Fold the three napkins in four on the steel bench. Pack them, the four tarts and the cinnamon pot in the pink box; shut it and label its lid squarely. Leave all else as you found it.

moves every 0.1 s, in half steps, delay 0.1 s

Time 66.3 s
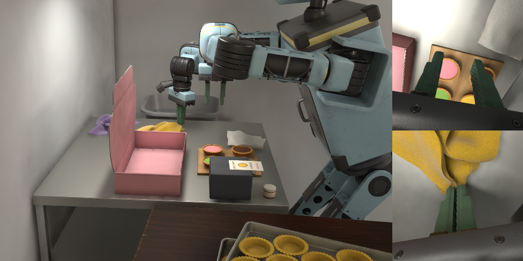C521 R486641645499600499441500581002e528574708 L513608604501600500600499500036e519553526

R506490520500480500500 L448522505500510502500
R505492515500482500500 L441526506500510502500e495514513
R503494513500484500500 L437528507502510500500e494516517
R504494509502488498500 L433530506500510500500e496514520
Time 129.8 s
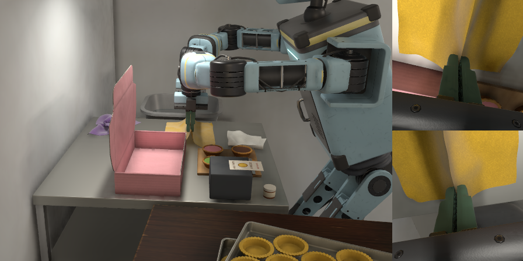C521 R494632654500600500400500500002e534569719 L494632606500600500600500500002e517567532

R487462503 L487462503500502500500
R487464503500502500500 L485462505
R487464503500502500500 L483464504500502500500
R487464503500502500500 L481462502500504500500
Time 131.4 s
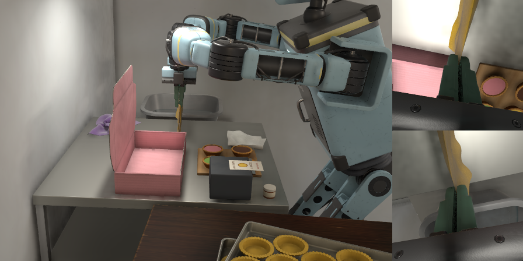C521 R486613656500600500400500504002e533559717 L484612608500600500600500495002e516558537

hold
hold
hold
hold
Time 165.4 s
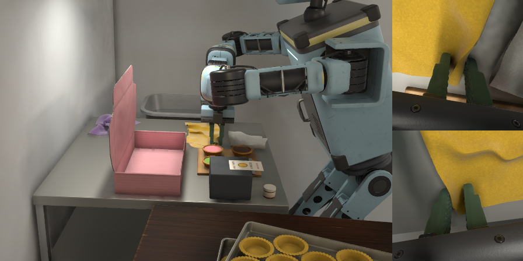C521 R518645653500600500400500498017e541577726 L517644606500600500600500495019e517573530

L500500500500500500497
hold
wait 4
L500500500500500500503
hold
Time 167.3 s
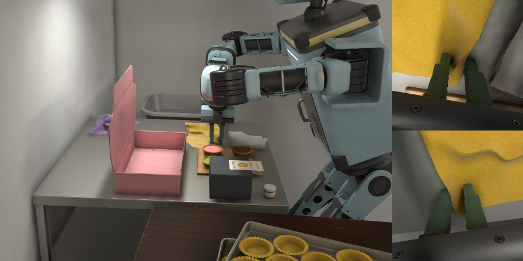C521 R518645653500600500400500498017e541577726 L517644606500600500600500495019e517573530

hold
hold
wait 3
L500500500500500500503
hold
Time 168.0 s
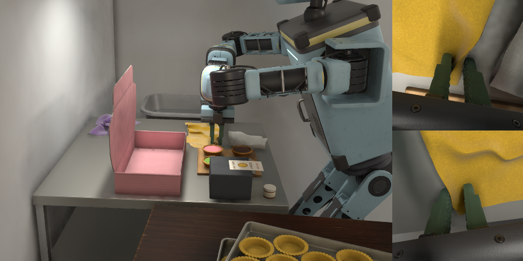C521 R518645653500600500400500498017e541577726 L517644606500600500600500495017e517573530

hold
L500500500500500500497
hold
L500500500500500500508
hold
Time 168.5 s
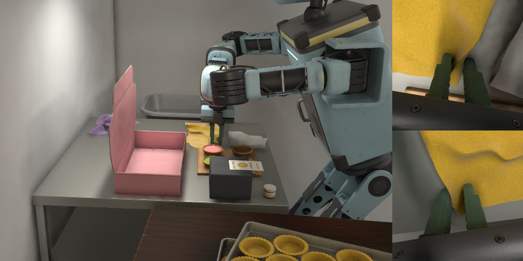C521 R518645653500600500400500498017e541577726 L517644606500600500600500495017e517573530

hold
R500500500500500500493 L500500500500500500493
hold
hold
hold
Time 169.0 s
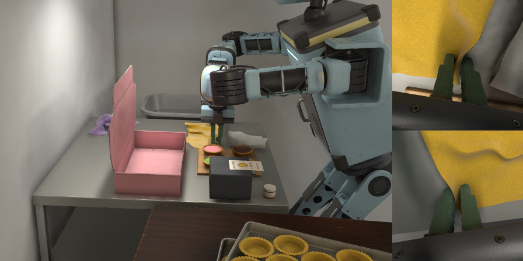C521 R518645653500600500400500498010e541577726 L517644606500600500600500495011e517573530

R500500500500500500497 L500500500500500500497
L500500500500500500497
R500500500500500500504
hold
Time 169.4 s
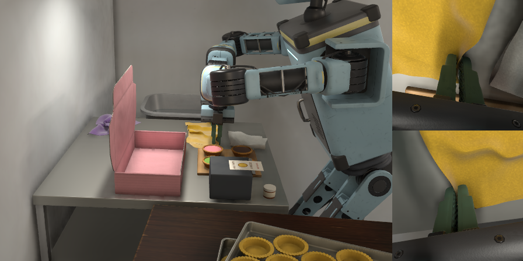C521 R518645653500600500400500498004e541577726 L517644606500600500600500495006e517573530

R500500500500500500495 L500502500500500500495
hold
hold
hold
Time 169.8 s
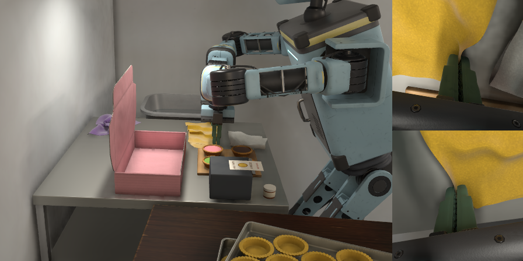C521 R518645653500600500400500498002e541577726 L517644606500600500600500495002e517573530

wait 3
R500488502 L498492500
R498478502 L498480500
R494468501 L496470499
R492464498 L492464500
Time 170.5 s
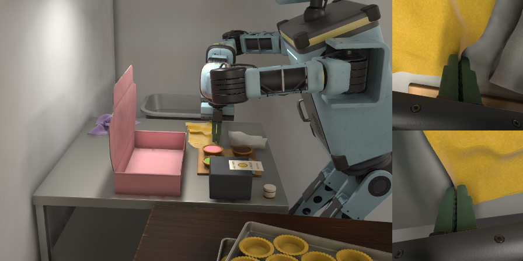C521 R518642653500600500400500498002e541576726 L517641606500600500600500495002e517572529

R492462500 L490462500
R490464500 L487464501
R485466501 L485466501e500476502
R481468502 L481468502e500476502
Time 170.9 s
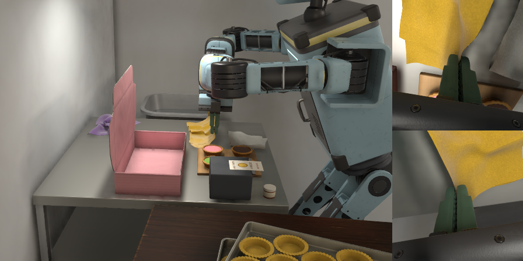C521 R516634653500600500400500498002e540573726 L514634606500600500600500495002e517568529

R475468501 L475468501
R469468501500502500500 L469468501
R465466502 L463466502
R461466502500502500500 L459466501
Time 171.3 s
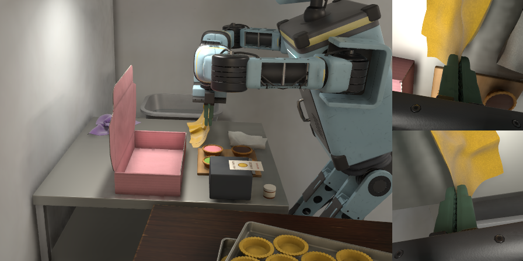C521 R510627654500600500400500499002e539569725 L508626606500600500600500495002e517564529

R457466501500504500500 L456468503
R454468502 L454468502
R454470502500504500500 L452468502
R456472503e489480485 L452470502
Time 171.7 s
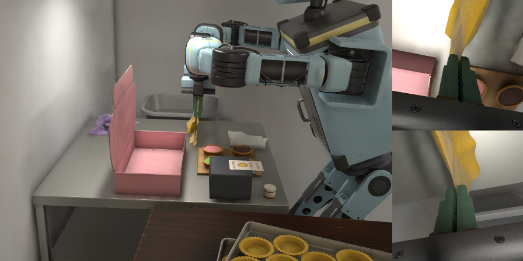C521 R499619654500600500400500501002e536565722 L497618607500600500600500495002e517560532

R458474503500502502500 L456474503
R458476503500504502500 L458476503502500500500e499484514
R463480502 L463480502
R469482501 L467484501
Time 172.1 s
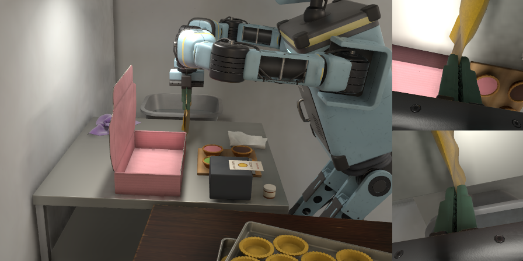C521 R490614655500600500400500504002e534562719 L488613607500600500600500495002e517557535

R475486501502502500500 L475488501
R481490502 L482490500
L490494500
hold
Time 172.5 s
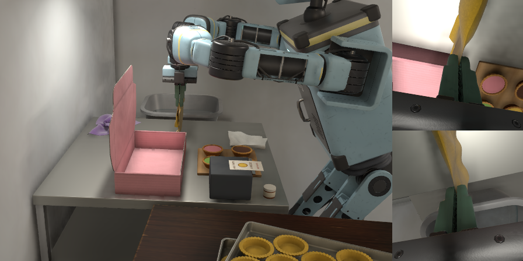C521 R486611655500600500400500505002e533561717 L484611607500600500600500495002e517557536

R500500500
hold
hold
hold
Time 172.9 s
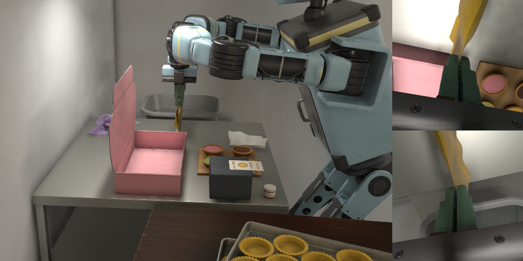C521 R486611655500600500400500504002e533561717 L484611607500600500600500495002e517557536

hold
hold
hold
hold
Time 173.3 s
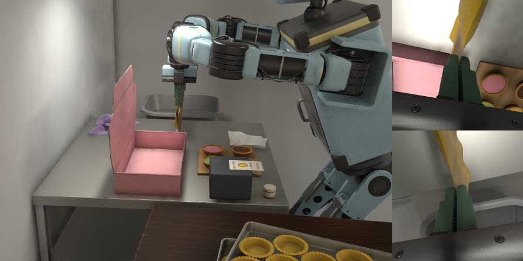C521 R486611655500600500400500504002e533561717 L484611607500600500600500495002e517557536

hold
hold
R502504498 L504506501
R506510499 L506512499
R510516500 L511516498
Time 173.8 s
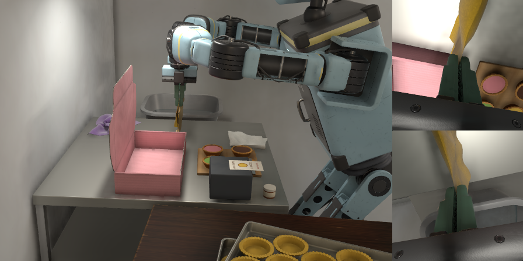C521 R487612655500600500400500504002e533561717 L484612607500600500600500495002e517557536

R515520499 L515518499
R516520500 L516520500
R516520500 L516520500
R518522500 L516522500
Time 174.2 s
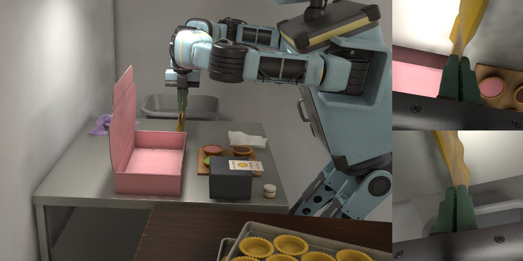C521 R489616655500600500400500504002e534563718 L487615607500600500600500495002e517559535

R520524500 L520522500
R523522499499500504500 L525524499500500502500
R525524499 L527524498499500504500
R529526500499500506500 L529526498501500506500e501504488
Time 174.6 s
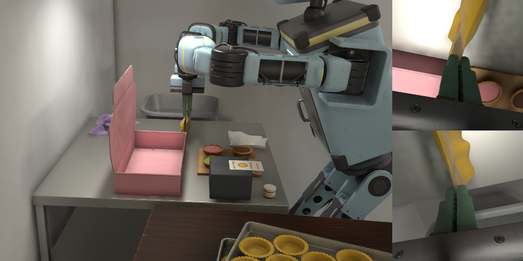C521 R495621655498600500400498504002e536566721 L492621607499600500600501495002e517562532

R531528499501500506500e511506517 L531528499501500506500e503502488
R533528499500500508500 L533528499500500508500
R531526497500500510500 L533526499500500508500
R535530498500500508500 L535530498500500508500
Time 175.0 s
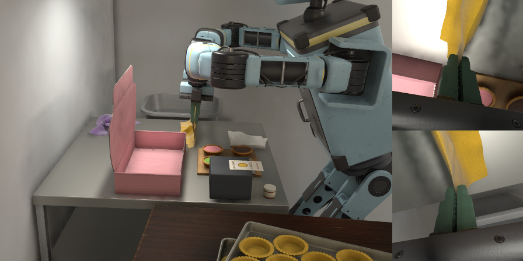C521 R500626655493600500400493504002e538568724 L498626607494600501600506495002e517562531

R535528499500500508500 L535528499500500510500
R535528499500500510500 L535528499500500510500
R533526499500500510500 L533526499500500508500
R533526499500500510500 L533526499500500508500
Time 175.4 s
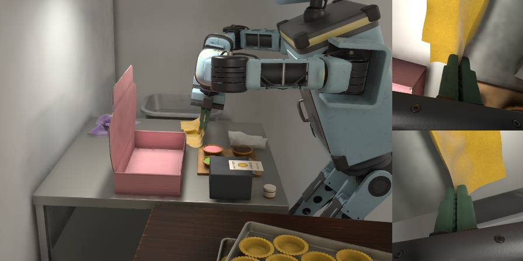C521 R508632654486599500401486504002e540571727 L506632606486599501599514495002e517565529

R531524499500500508500 L531524499500500510500
R529522498500500508500 L529522498500500510500
R525520499502500509500 L527520500500500508500
R522518501502500509500 L523518499501500506500
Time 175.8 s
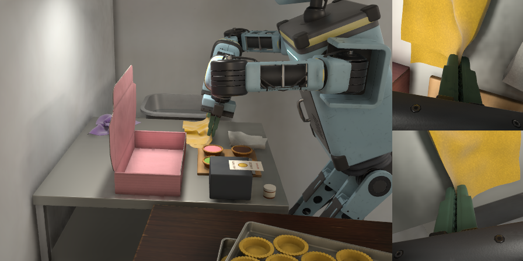C521 R515637654480598500402480505002e542575728 L513637606479598501598521495002e517567530

R520514500501500506500 L519514498501500506500
R516512500499500504500e502502500 L515510499
R513510499499500504500 L512510501499500504500e498498508
L506506499
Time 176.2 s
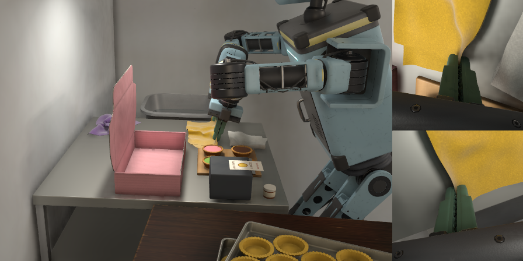C521 R519641654475597501403475504002e543577729 L517640606475597502597525495002e517569530

hold
hold
L502500500500500500510
L506500499500500500520
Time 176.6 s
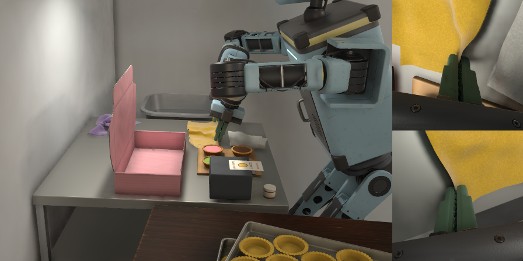C521 R520641654474597501404474504002e543577729 L518641606474597501597526495005e517569531

L510500500
L510500500500500500503
L515498499
L519496498
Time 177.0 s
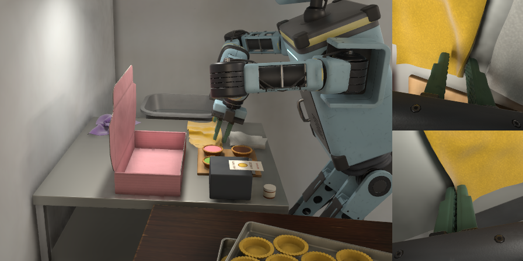C521 R520641654474597501404474504002e543577729 L520641606474597501597526495023e517569532

L518494500
L516490500
L508482500500500498500
L500472500499500494500
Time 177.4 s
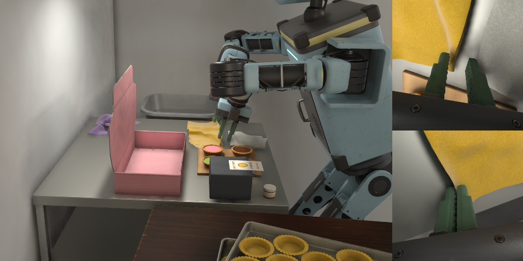C521 R520641654474597501404474504002e543577729 L524639605474597501597526495023e517569532

L496462501500500490500
L494458501501500488497
L490466500499500487500
L486476499499500487497
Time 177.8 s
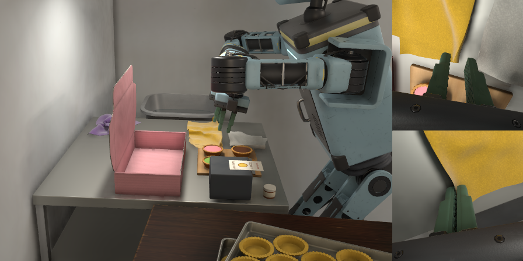C521 R520641654474597501404474504002e543577729 L522631606483598501598517495020e517564530

L481488502500500490500
L472498504500500490497
L462506506500500492500
L454510506500500492496
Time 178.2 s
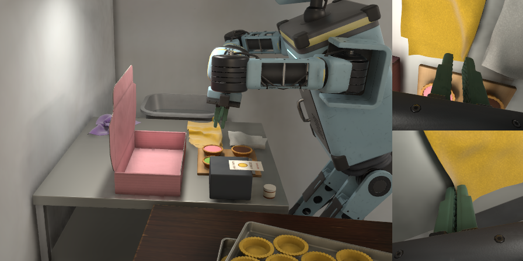C521 R520641654474597501404474504002e543577729 L518629606490599501599510495014e517564529

L445512508500500492500e498504510
L441514509500500492500
L441514509499500494500
L443516510499500494500
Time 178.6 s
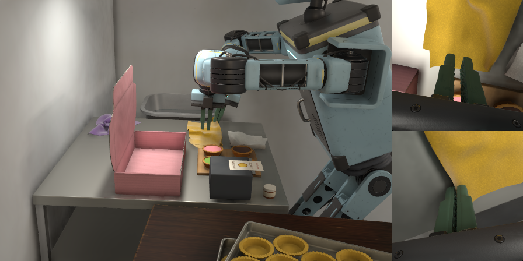C521 R520641654474597501404474504002e543577729 L506632608496600500600504495009e517566531

L449516509
L456518507501500496491
L466516505
L479518504
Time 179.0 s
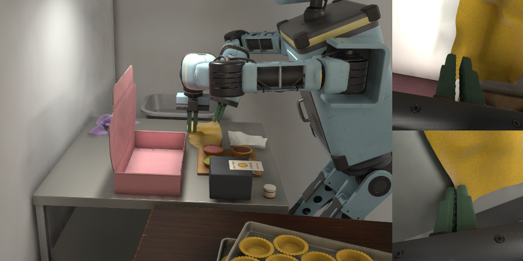C521 R520641654474597501404474504002e543577729 L494636610500600500600500495000e516570536

L489518502
L496518499
L500520500500500500500
L500524500
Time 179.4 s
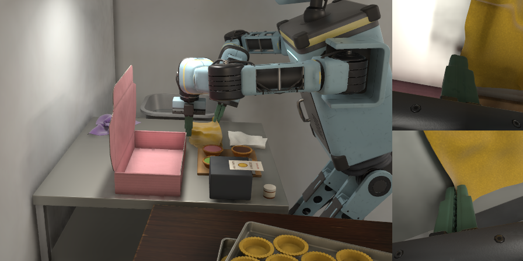C521 R520641654474597501404474504002e543577729 L493640610500600500600500495000e516571537

L500522500e499506504
L500520500
L500514500
L500510500
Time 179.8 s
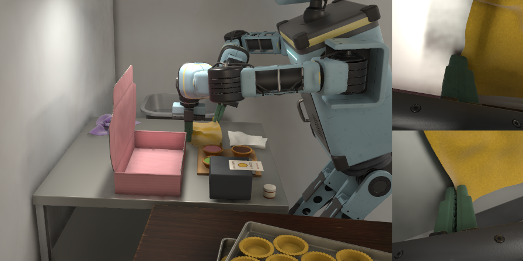C521 R520641654474597501404474504002e543577729 L493644610500600500600500495000e516573537

L500506500
hold
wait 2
L499502496
L499502494
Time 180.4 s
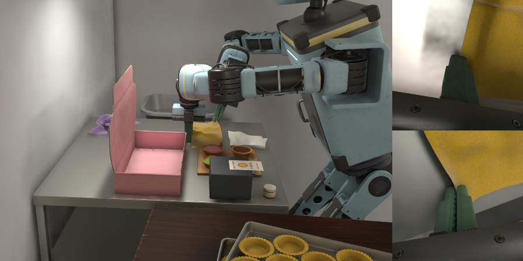C521 R520641654474597501404474504002e543577729 L493645610500600500600500495000e516574538

L500502490
L501502488
L499502485
L500502484
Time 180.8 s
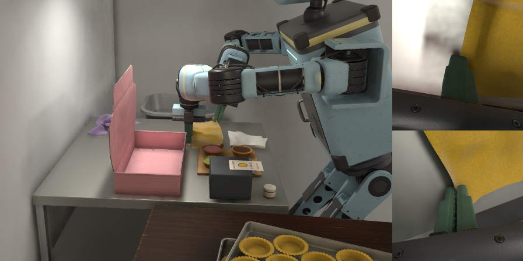C521 R520641654474597501404474504002e543577729 L493645609500600500600500495000e516574536

L500502484
L499502485
L499502487
L501502488
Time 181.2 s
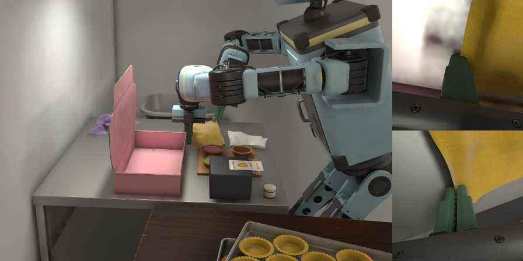C521 R520641654474597501404474504002e543577729 L493645606500600500600500495000e517574533

L500502490
L502502492500500500510
L503496497500500500507
L503490497500500500508
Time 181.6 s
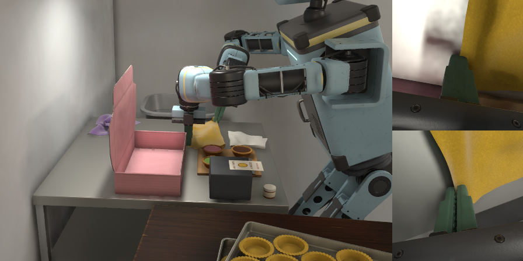C521 R520641654474597501404474504002e543577729 L493645604500600500600500495006e517574531

L502478498
L502468498500500500504
L504464499
L506464499498500500507e500474498
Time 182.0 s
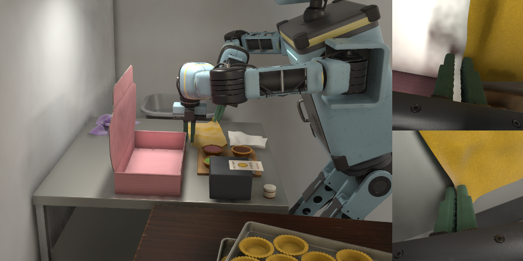C521 R520641654474597501404474504002e543577729 L494640603500600500600500495010e517571530

L509462498e501472496
L513458497500500500506e502474492
L520456494e501476486
L522448493500500500507
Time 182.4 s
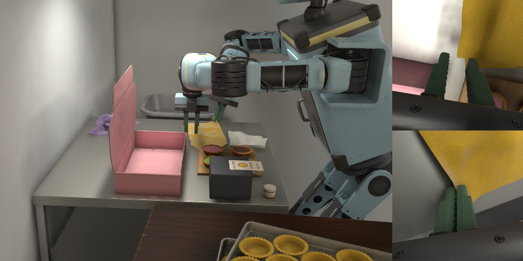C521 R520641654474597501404474504002e543577729 L496631603500600500600500495023e517565528

L527446490
L529442490500500500507
L531446490
L529450490500500500506
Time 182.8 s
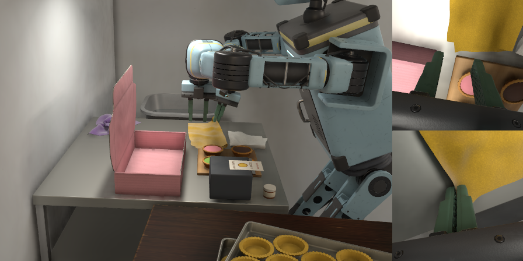C521 R520641654474597501404474504002e543577729 L502619600500600500600500495037e519559524

L527454490
L523460491500500498507
L520468492e506478491
L515478495
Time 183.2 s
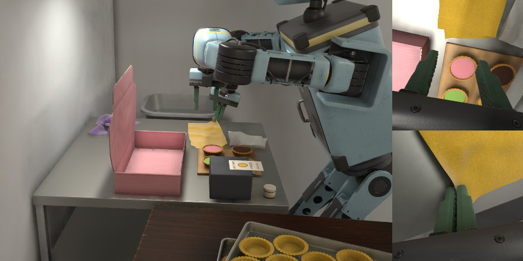C521 R520641654474597501404474504002e543577729 L507610598500600500600500495050e520554521

L507488497
hold
hold
L500500500
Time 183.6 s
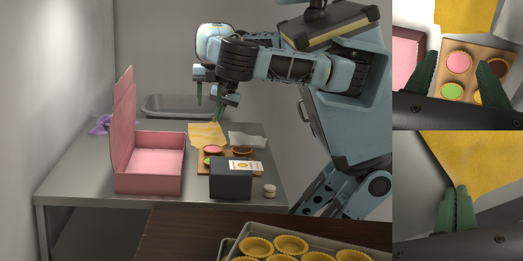C521 R520641654474597501404474504002e543577729 L509608598500600500600500495050e520553521

R502500500500500500510
R504500499500500500509
R504500499500500500514
R508500500
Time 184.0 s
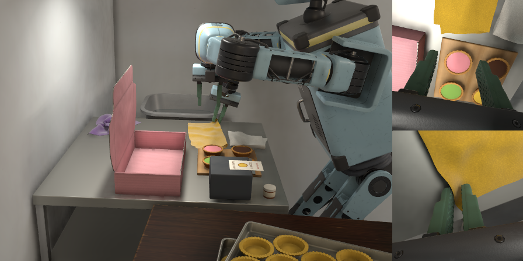C521 R520641654474597501404474504012e543577729 L509607598500600500600500495050e520553521

R512500501500500500504
R518498500
R523498499
R523496499
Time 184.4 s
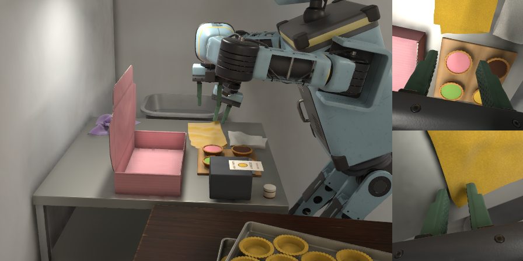C521 R523641654474597501404474504024e543577729 L509608598500600500600500495050e520553521

R520492500500500500503
R510484500500500498500
R502476498501500496500
R498468500499500494500
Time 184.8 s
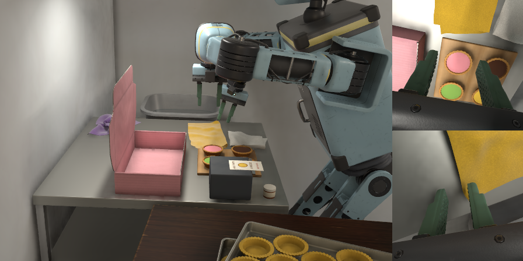C521 R527639654475597501403475504027e543576729 L509608598500600500600500495050e520553521

R496462499500500492504
R494462501500500490500
R494464501500500490500
R489470502500500492500
